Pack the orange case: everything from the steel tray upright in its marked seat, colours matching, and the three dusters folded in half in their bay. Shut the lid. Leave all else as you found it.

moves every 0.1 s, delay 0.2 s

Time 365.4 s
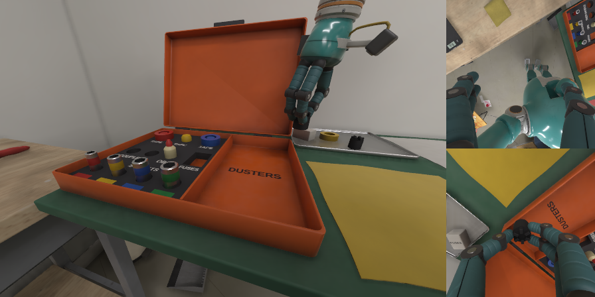C522 R537513328493599510421500439021t500481645i512519646m488518646e611436302 L426430221500600500573500568126t500575645i512426647m488426647e431405155 E457523

R448501505500489500500e453550542
R449501504500489500500
R449500504500489500500
R449501504500489500500
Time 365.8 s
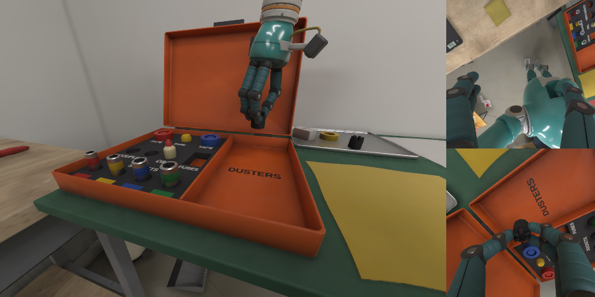C522 R515513331491599509431500428021t500481645i512519646m488518646e595461325 L426430221500600500573500568126t500575645i512426647m488426647e431405155 E457523

R449501504500490500500
R449501504500490500500
R449501505501489500500
R450501505501489501500
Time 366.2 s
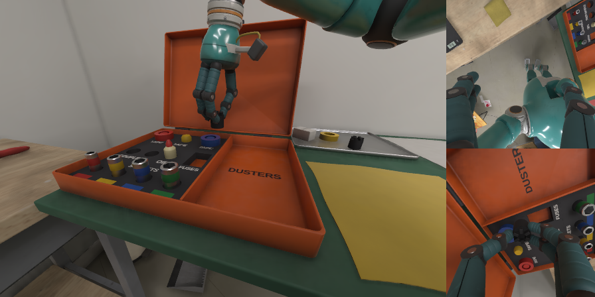C522 R493513332490599507444500417021t500481645i512519646m488518646e571472333 L426430221500600500573500568126t500575645i512426647m488426647e431405155 E457523

R450501505500489501500
R450500504500489500500
R450501504501490500500
R454505503501491501500
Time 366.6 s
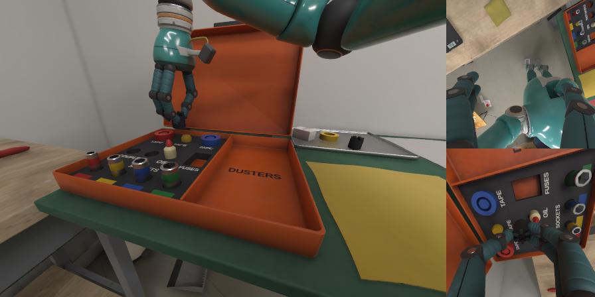C522 R471513334489599505458500409021t500481645i512519646m488518646e550476334 L426430221500600500573500568126t500575645i512426647m488426647e431405155 E457523

R460511502500492501500
R471517501500495501500
R480521499
R487520499
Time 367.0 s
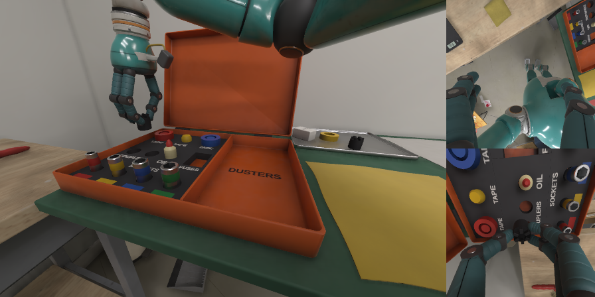C522 R451516336489599503471500404021t500481645i512519646m488518646e530476330 L426430221500600500573500568126t500575645i512426647m488426647e431405155 E457523

R491517498
R495512498
R497508499
R499504500
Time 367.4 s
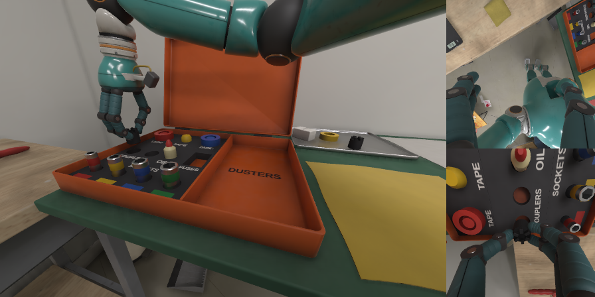C522 R444524335488599503472500404021t500481645i512519646m488518646e525479328 L426430221500600500573500568126t500575645i512426647m488426647e431405155 E457523

hold
hold
hold
hold
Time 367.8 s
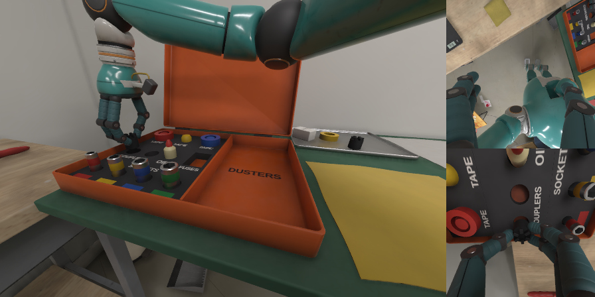C522 R444526335488599503472500404021t500481645i512519646m488518646e524481327 L426430221500600500573500568126t500575645i512426647m488426647e431405155 E457523

R500502500
R501504500
R501505500
R500505500
R500505500
